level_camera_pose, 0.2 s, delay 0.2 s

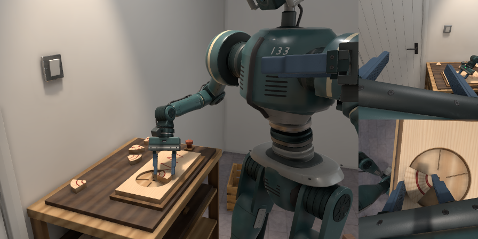R -71 517 1005, -4 90 -44, -99 1 10, 52. L 139 71 438, -89 7 45, 45 21 87, 110. Base. Camera 591, -1 31 95, 100 3 0
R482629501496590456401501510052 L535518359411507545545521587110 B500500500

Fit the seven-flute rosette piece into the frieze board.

R482632501496590456401501510037
